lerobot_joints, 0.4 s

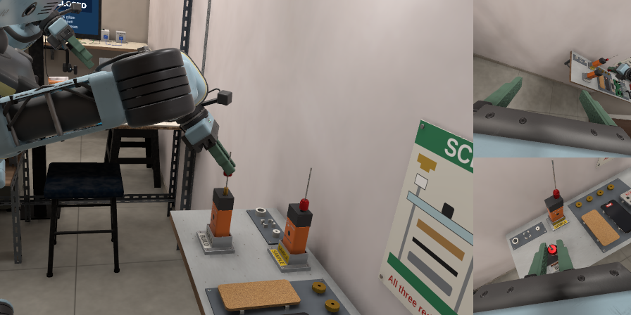R joints 148 31 -111 110 -111 86 105, 587 -184 196, 59 -30 -75, -44 -90 1, 18. L joints 34 73 50 136 104 -90 -137, 374 357 315, 66 -38 -65, -18 -92 35, 110. Torso joints 341. Base. Camera 170 -1001 552, 44 83 -34, 90 -43 12
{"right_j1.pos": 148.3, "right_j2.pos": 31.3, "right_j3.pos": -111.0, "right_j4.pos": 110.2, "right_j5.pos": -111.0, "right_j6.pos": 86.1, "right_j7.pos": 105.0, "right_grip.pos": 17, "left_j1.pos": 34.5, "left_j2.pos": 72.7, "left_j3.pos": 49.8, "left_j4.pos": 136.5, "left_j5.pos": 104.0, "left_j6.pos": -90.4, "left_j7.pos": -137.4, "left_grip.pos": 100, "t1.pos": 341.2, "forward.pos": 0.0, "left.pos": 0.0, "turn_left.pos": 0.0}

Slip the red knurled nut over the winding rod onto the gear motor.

{"right_j1.pos": 146.9, "right_j2.pos": 31.3, "right_j3.pos": -111.6, "right_j4.pos": 110.8, "right_j5.pos": -112.7, "right_j6.pos": 85.6, "right_j7.pos": 106.2, "right_grip.pos": 10, "left_j1.pos": 34.5, "left_j2.pos": 72.7, "left_j3.pos": 49.8, "left_j4.pos": 136.5, "left_j5.pos": 104.0, "left_j6.pos": -90.5, "left_j7.pos": -137.4, "left_grip.pos": 100, "t1.pos": 341.2, "forward.pos": 0.0, "left.pos": -0.1, "turn_left.pos": 0.0}
